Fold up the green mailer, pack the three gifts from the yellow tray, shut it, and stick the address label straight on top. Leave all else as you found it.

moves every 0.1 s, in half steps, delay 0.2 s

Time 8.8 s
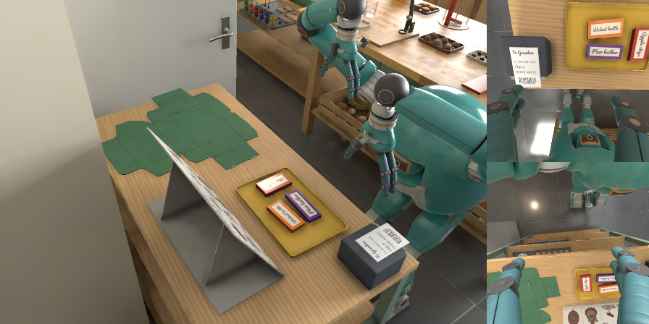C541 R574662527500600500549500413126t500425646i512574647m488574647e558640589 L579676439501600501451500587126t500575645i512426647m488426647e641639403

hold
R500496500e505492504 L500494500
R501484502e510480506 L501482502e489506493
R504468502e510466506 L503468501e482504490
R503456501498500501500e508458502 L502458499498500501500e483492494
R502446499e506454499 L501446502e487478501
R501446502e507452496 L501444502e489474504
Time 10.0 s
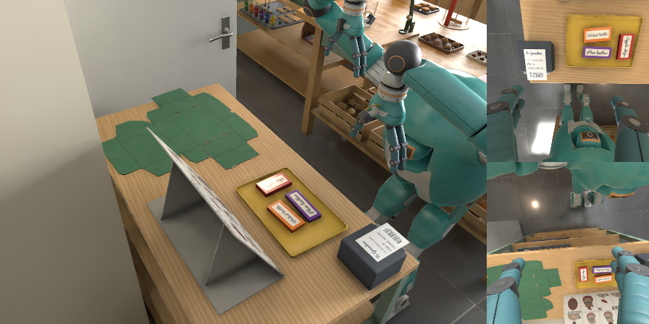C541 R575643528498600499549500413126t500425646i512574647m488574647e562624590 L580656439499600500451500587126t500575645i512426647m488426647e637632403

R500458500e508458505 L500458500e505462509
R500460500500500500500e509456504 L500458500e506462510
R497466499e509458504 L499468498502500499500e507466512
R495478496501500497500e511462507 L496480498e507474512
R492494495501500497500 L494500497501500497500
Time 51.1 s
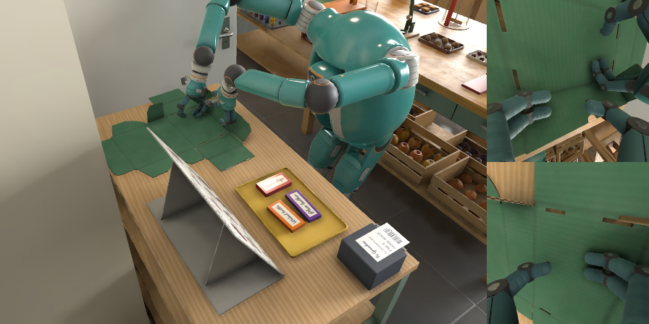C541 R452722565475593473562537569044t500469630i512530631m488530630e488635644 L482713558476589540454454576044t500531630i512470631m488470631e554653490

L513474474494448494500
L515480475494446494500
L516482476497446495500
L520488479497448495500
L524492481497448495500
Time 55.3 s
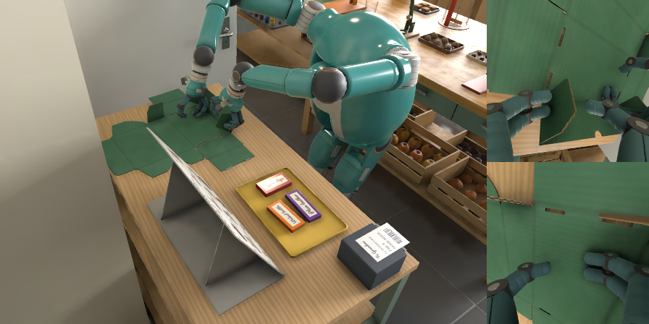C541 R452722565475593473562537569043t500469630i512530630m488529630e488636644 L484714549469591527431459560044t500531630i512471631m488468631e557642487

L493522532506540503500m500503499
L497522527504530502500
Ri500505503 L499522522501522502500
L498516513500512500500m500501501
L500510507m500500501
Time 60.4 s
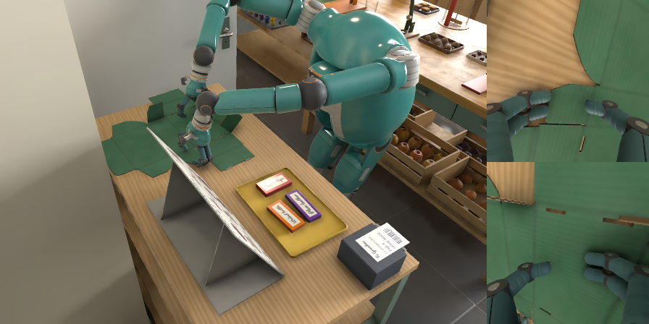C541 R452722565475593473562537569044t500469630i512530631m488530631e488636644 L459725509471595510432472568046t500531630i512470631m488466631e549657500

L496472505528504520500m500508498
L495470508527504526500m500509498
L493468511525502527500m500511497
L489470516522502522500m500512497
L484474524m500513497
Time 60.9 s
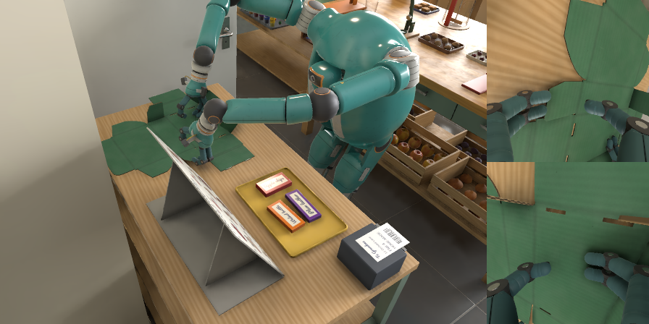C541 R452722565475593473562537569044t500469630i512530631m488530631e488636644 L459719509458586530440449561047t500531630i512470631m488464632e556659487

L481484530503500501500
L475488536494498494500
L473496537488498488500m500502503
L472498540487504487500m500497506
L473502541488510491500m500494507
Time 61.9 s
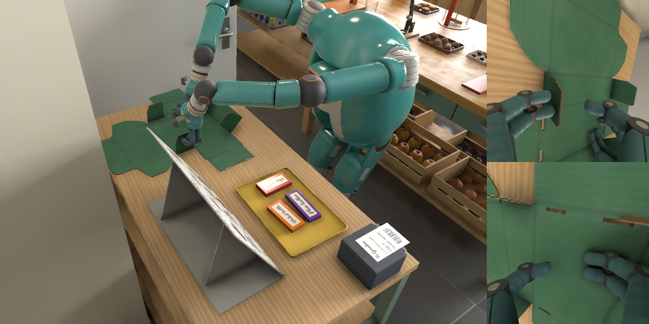C541 R452722565475593473562537569044t500469630i512530630m488530630e488636644 L450711524458586530448451570042t500531630i512470631m488473632e548655502

L480530528486500508500m500498499
L481536523488494507500m500500499
L482540520489494509500m500501499
L486538515490496506500m500501499
L492530510m500502499
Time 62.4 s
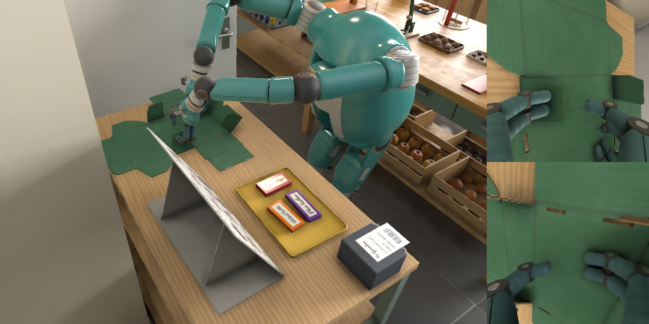C541 R452722565475593473562537569044t500469630i512530630m488530630e488636644 L445716533452585521457457579045t500531630i512470631m488467632e546657509

L495518503498498501500m500502499
Rm500513506 Lm500502500
L498512504500500500500
Lm500501502
hold
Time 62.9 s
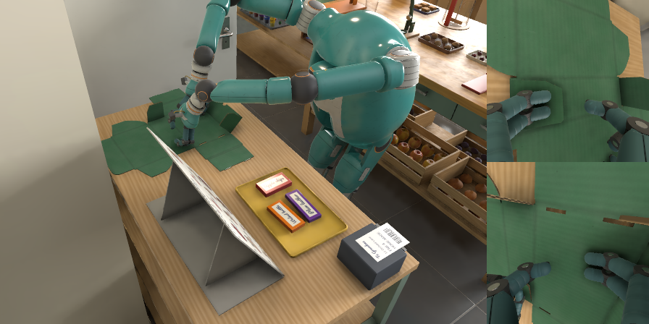C541 R452722565475593473562537569044t500469630i512530631m488530630e488636644 L443721534449585515457460581044t500531630i512470631m488469629e545659512

Lm500501503
hold
Ri500503503 L496510505
Lm500500503
hold
L498506504m500500503
Ri500503502m500514505 L501488497505500497500m500500503
L506468487508502493500
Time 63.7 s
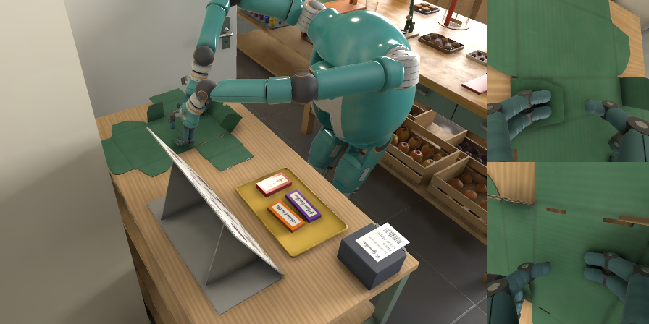C541 R452722565475593473562537569044t500469630i512530631m488529631e488636644 L443721534449585514457461581044t500531630i512470631m488470630e545659512

L511452475504502491500
L515450470501500490500
L518450471500500488500m500500499
L522452471501500486500m500500498
L545464469501498478500
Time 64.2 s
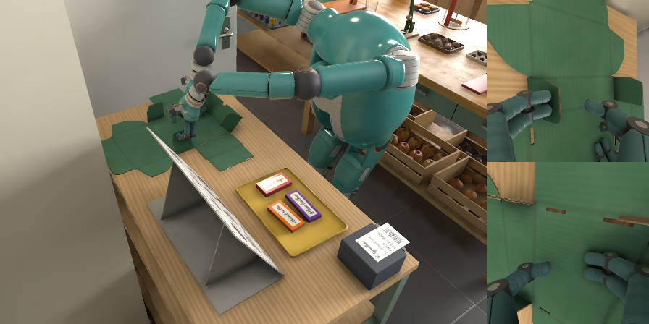C541 R452722565475593473562537569044t500469630i512530631m488530631e488636644 L447711530455588517455462580044t500531630i512470631m488470633e545654508

L571480467500500472500
L584488465500500468500
L588492464501502467500e526472450
Rm500514505 L586504465501508474500e535478440
L585516464502514483500
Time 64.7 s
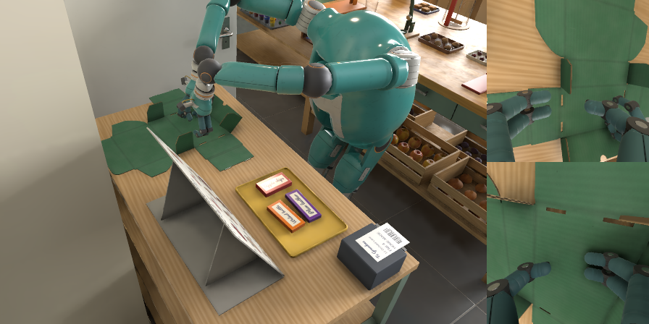C541 R452722565475593473562537569044t500469630i512530631m488530631e488635644 L464703521476596517447473580044t500531630i512470631m488470631e550645499

L584526462503520489500
L582534461504526495500
L580542462503528498500
L573546466502526499500
L555554475502520499500
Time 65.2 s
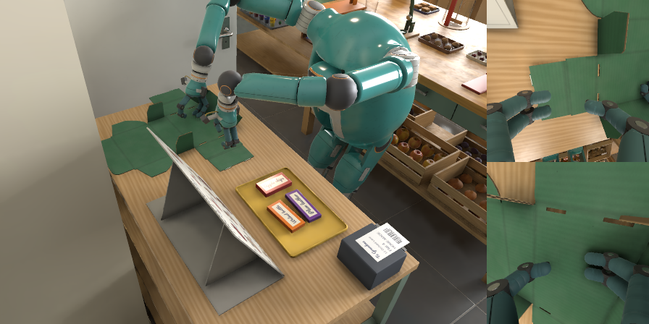C541 R452722565475593473562537569044t500469630i512530631m488530631e488636644 L488708512490597521459477588044t500531630i512470631m488470631e563643480

L535564484502514499500
L515562494
L502552499
Ri500502501 L496536500
L496522500
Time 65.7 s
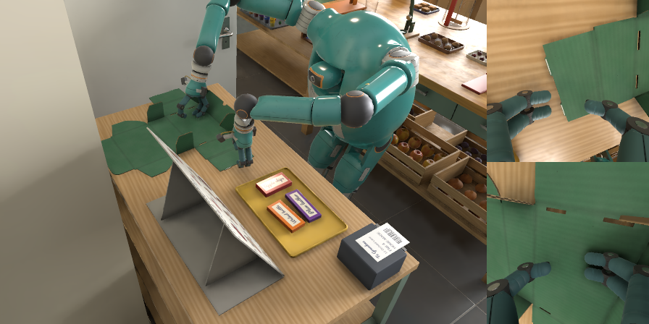C541 R452722565475593473562537569044t500469630i512530631m488530631e488636644 L499723507493597523471476593044t500531630i512470631m488470631e572649470

L497510499
L497508499
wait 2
L493506504500502500500
L486504508m500498501
L485504511504502500500
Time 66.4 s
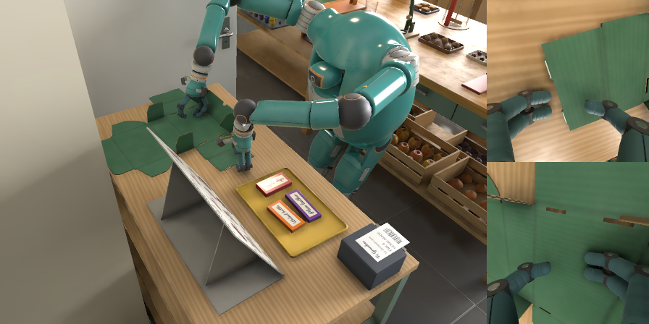C541 R452722565475593473562537569044t500469630i512530631m488530631e488636644 L499726507493597523471476593043t500531630i512471630m488471630e572652470

Rm500514505 L487504513504500502500
L491504508499494514500i500499502m500499502
L492502507495490526500e526482480
Ri500501502 L493502504491484528500i500502501
L490500503491478528500i500503500
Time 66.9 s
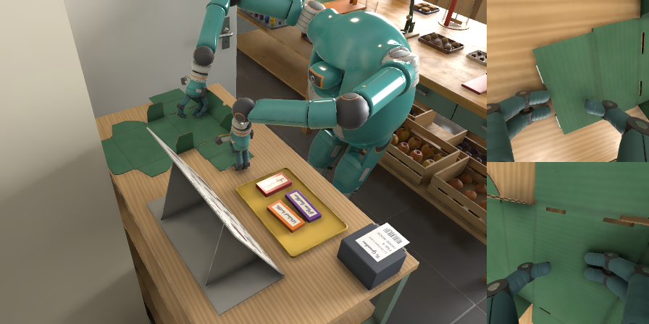C541 R452722565475593473562537569044t500469630i512530631m488530631e488636644 L497726509491597523472475593045t500531630i512468630m488470630e571652471

L489502504493472523500i500504499
L488502503496468516500i500505499
L487504501498464508500
Ri500501501 L487504498502462503500i500505498
L489504497505462501500
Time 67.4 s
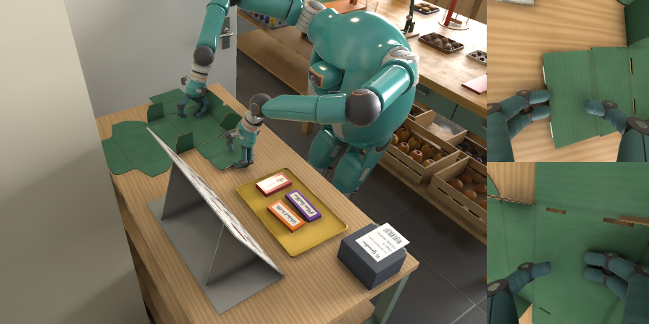C541 R452722565475593473562537569044t500469630i512530631m488530631e488636644 L495725509465593509457476587045t500531630i512468632m488469631e576647468

L491504496510466501500i500503498m500502501
L494498497520480502500i500501499
L497492499530494503500i500498500m500503501
L497484502536504502500m500504500
L492474507537510499500
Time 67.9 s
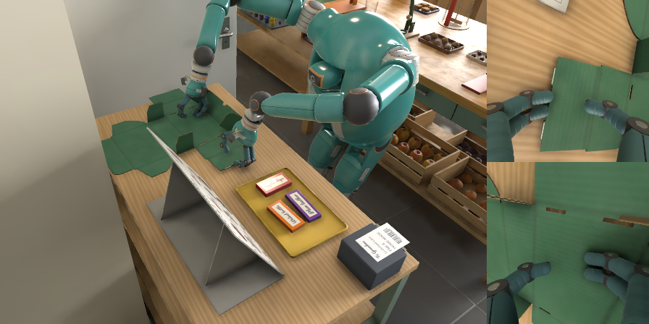C541 R452722565475593473562537569044t500469630i512530630m488530630e488636644 L493724508462593504434470569044t500531630i512473630m488467631e576647468

L489470513531518498500m500506499
L487470521526526496500m500507499
L485472530517530497500m500509498
L483476538509530499500m500510498
L479480543503520501500i500500501m500512497
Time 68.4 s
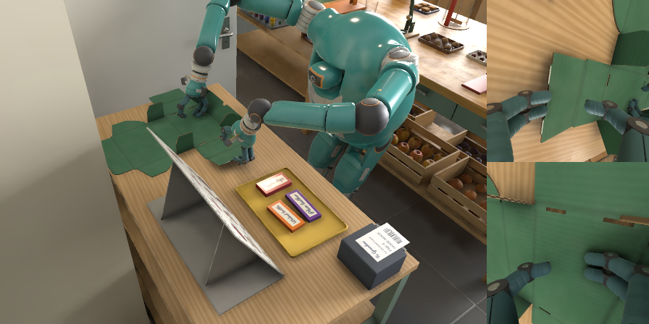C541 R452722565475593473562537569044t500469630i512530630m488530630e488636644 L493717510466588534441452565046t500531630i512471630m488465632e581652464

L474486546503508501500m500513497
L470494548506502503500i500500503m500513497
L472502544509500504500i500498505m500512499
L482510529i500493507m500509500
Rm500515505 L493514516i500488509
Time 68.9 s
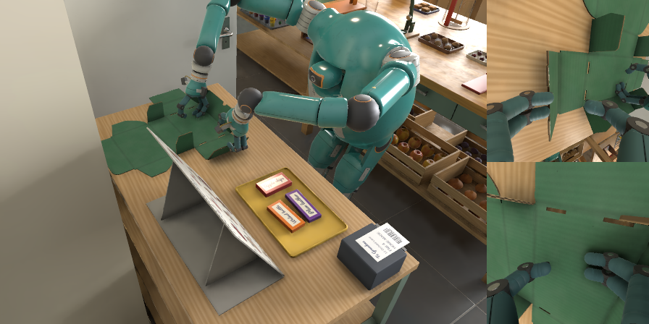C541 R452722565475593473562537569044t500469630i512530631m488530630e488636644 L489709517471586541451450571040t500531630i512476626m488470629e575651468

Ri500502502 L497514506i500486509m500499501
Li500483509m500495502
Li500481509m500493502
Li500480509
Li500478509
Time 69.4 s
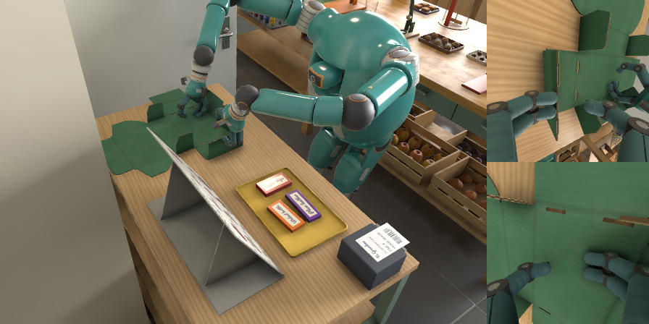C541 R452722565475593473562537569044t500469630i512530630m488530630e488636644 L486708521469585543452447570036t500531630i512479627m488476630e573651469

Li500477509m500498500
L500520500i500476509
Rm500515506 L510526485505502501500i500476509
L525534464512502505500i500475509
L536546446506500499500i500475509e546520468
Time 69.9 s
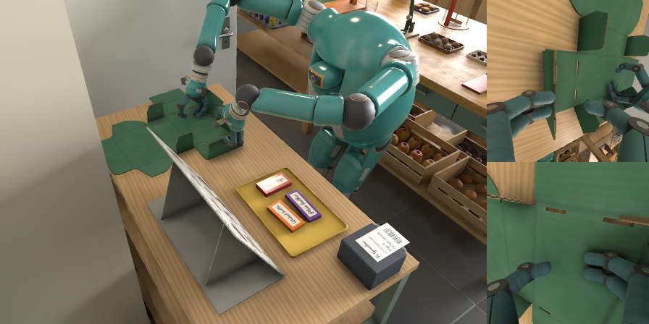C541 R452722565475593473562537569044t500469630i512530630m488530630e488636644 L486707520469585543452447570041t500531630i512475628m488471631e574651469

L536554446492500491500i500475508
L522554466486502488500i500491503
L508548482484500489500i500513496
L495546503488500491500i500518495
L484532524491500493500i500515495
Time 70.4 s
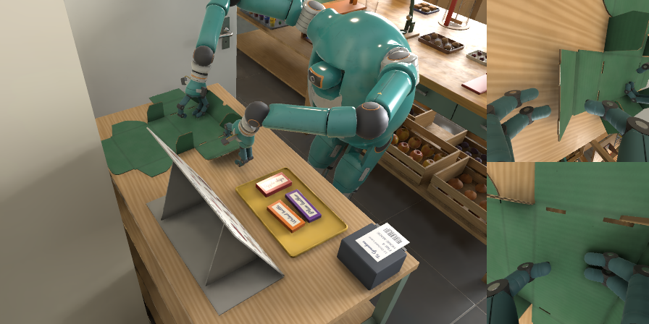C541 R452722565475593473562537569044t500469630i512530631m488530630e488636644 L494716509472587541451450571053t500531630i512451637m488470631e581654463

L474516534
L469506542
L474488534
L483462522504500502500
L485442518507500508500
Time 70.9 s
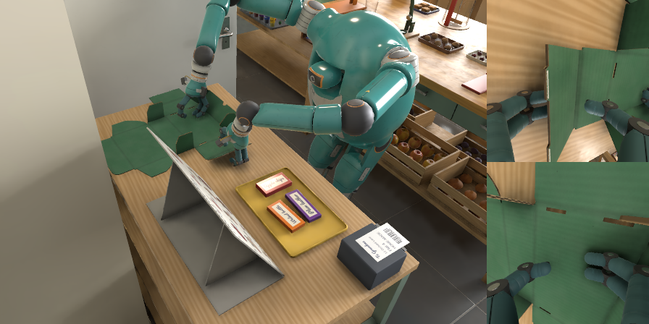C541 R452722565475593473562537569044t500469630i512530631m488530631e488636644 L490723515476590535449457574044t500531630i512470631m488470631e573655469

L484436524508500514500
L475434536505500516500
L469438546501500513500
L462448557495500512500e470464532
L455458566492500510500e457464546
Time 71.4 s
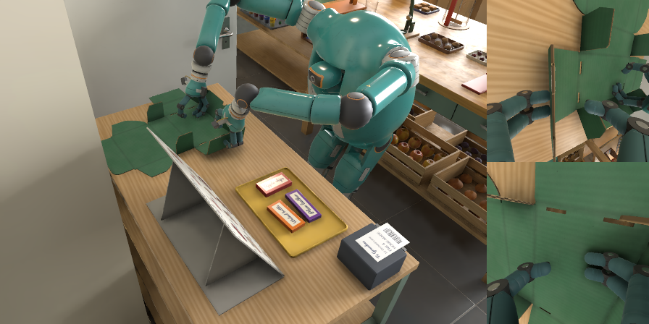C541 R452722565475593473562537569044t500469630i512530631m488530631e488636644 L485708522468586539453450572044t500531630i512469631m488470631e572650470

L454474564485500506500m500502499e451468554
Ri500501501 L458494559481498504500
Rm500515505 L466506548478496499500
L473508532475494494500
L483510519482496492500
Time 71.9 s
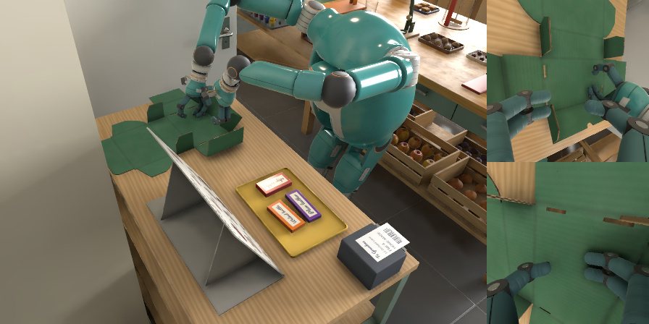C541 R452722565475593473562537569044t500469630i512530631m488530631e488636644 L475699539461587530456454577044t500531630i512470631m488470630e561642483

L492506507491498496500
hold
hold
hold
hold
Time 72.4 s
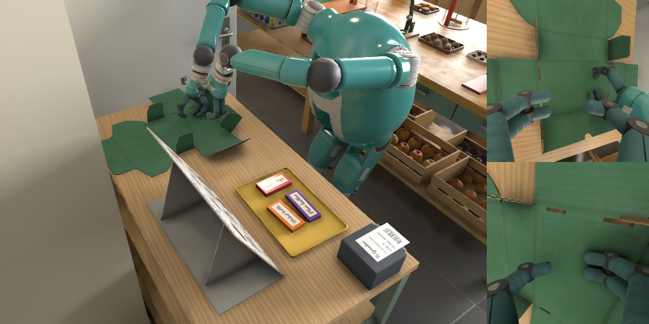C541 R452722565475593473562537569044t500469630i512530631m488530631e488636644 L471700543464592517453467582044t500531630i512470631m488470630e554638493

hold
L497504499
Rm500514505
L497504499
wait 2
L514498476506500499500
L532494451511500498500
Ri500501501 L547494426514502496500
L555496416516502495500
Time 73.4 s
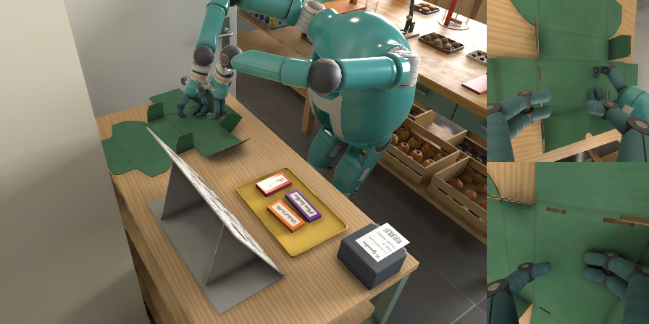C541 R452722565475593472562537569044t500469630i512530631m488530631e488636644 L472700542465592518453465581044t500531630i512470631m488470630e555639491

L558502410518502494500
L558514410518502492500
L553530416519502493500
L544546428519502496500e560534453
L528562453517500497500
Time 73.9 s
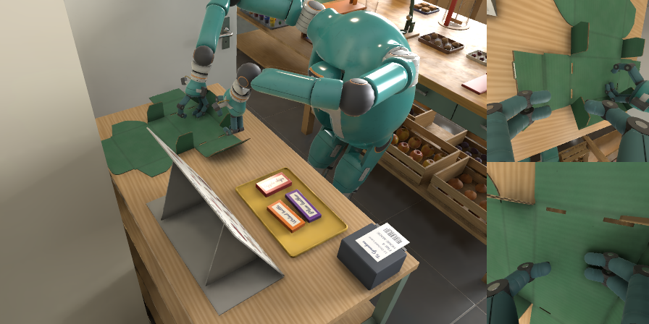C541 R452722565475593473562537569044t500469630i512530631m488530631e488636644 L488699520468589532452456576044t500531630i512470631m488470630e574643470

L511572480512500497500
L493568504
L482554520499500498500
L478536527496500498500
L478522527496500498500
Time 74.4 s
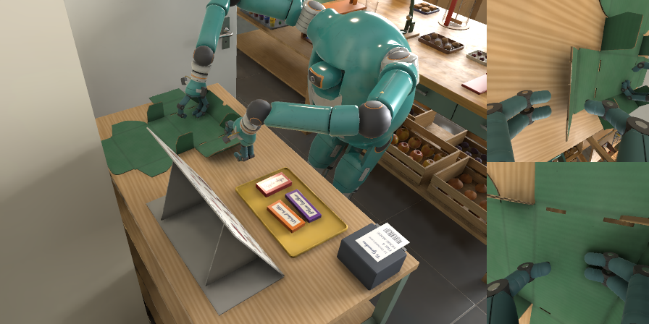C541 R452722565475593473562537569044t500469630i512530631m488530631e488636644 L494714510470585544452447570044t500531630i512470631m488470630e582653463

L474502531495500499500
L472484535
L475464533498500504500
L480448528501500509500
L477440532500500512500m500500501
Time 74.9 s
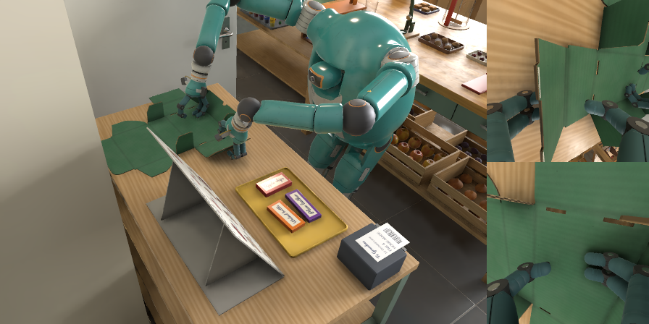C541 R452722565475593473562537569044t500469630i512530631m488530630e488636644 L488718519471587541451450572044t500531630i512470631m488470630e574654469

L475444536498500513500
L483466526498500508500
Ri500500501 L492490510
hold
L497502499
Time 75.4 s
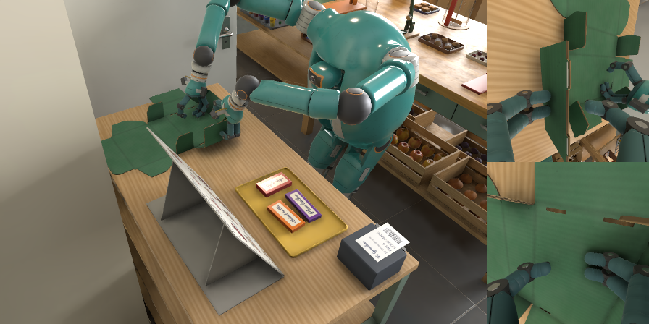C541 R452722565475593473562537569044t500469630i512530631m488530630e488636644 L483705526464584540455447572044t500531630i512470631m488469631e571648471

L497500502m500502499
Ri500501501 L488496512498500501500
L478490522494500501500
L473488532492500502500e472478531
L470486541490500503500m500502499
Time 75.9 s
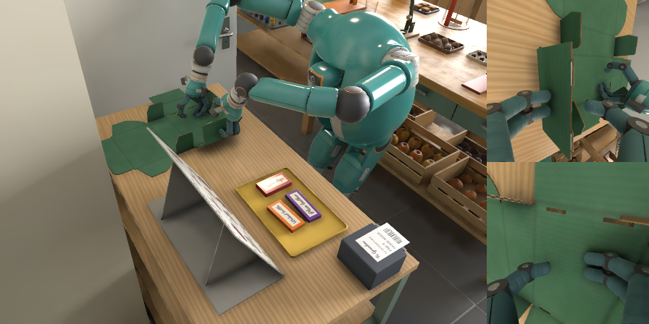C541 R452722565475593473562537569044t500469630i512530631m488530630e488636644 L482703529463585538456448573044t500531630i512470631m488469631e570647472

L468490544488498503500
L470498543487498501500
L471504538484496500500
L474506531480496498500m500501501
Rm500515506 L483506522484496496500
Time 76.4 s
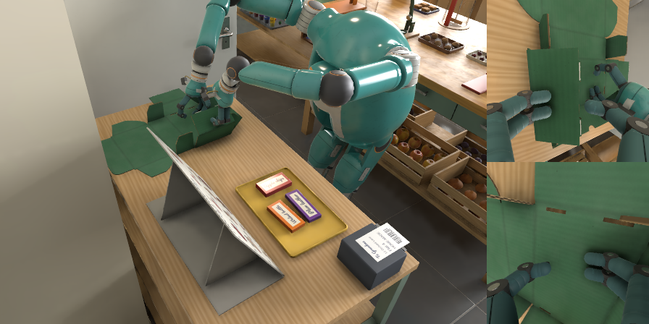C541 R452722565475593473562537569044t500469630i512530631m488530630e488636644 L474700539462588529456455578043t500531630i512470631m488471629e561642482

L488508512489496493500
Lm500500501
L496504500497500499500
L497504499m500499502
Lm500498502
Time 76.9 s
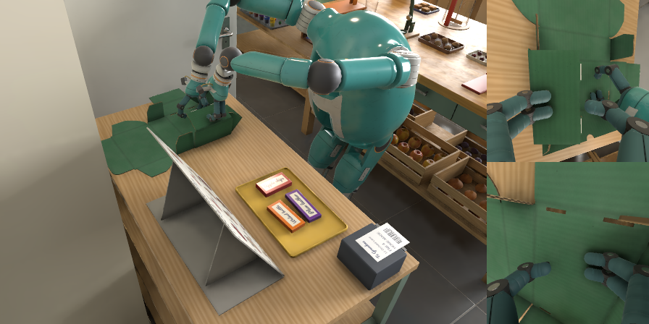C541 R452722565475593473562537569044t500469630i512530631m488530630e488636644 L472701543465592518452466581043t500531630i512470631m488472630e554639493

L498498497
L508472486m500497502
L517442474m500497501
L523430464498498497500
L520438458495498496500
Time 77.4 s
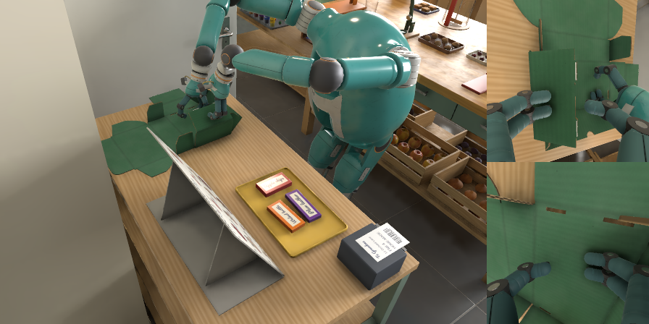C541 R452722565475593473562537569044t500469630i512530631m488530630e488636644 L473697541464592517453467581044t500531630i512470631m488470632e555637491

L484474461491498505500m500500499
L444512463489496513500m500501499
L425534467489496516500
L421534468490496518500
Ri500502501 L421532468490496518500
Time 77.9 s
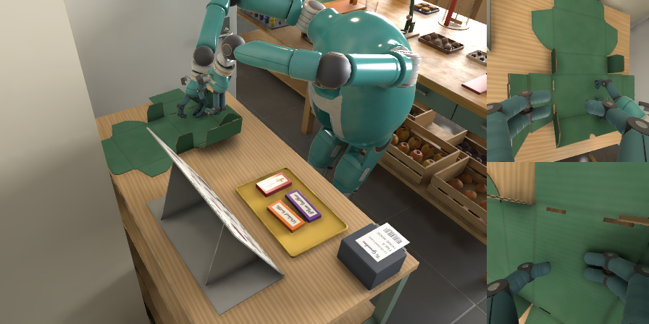C541 R452722565475593473562537569044t500469630i512530631m488530630e488636644 L469689531459591510452470582044t500531630i512470631m488469631e558632489

L423532468490496518500
L423532468488496519500
L423534468488496519500
L426538469490496518500
L432542471491498517500
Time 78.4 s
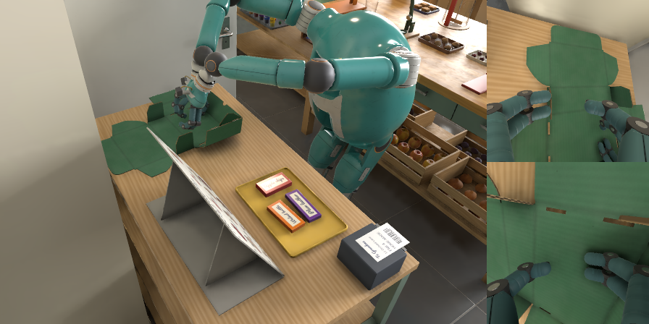C541 R452722565475593473562537569044t500469630i512530631m488530630e488636644 L448698522445583499454471584044t500531630i512470631m488470631e551641497

L451556480494498513500
L472564488496498509500
L487560494
L494548497499500503500
L496528500
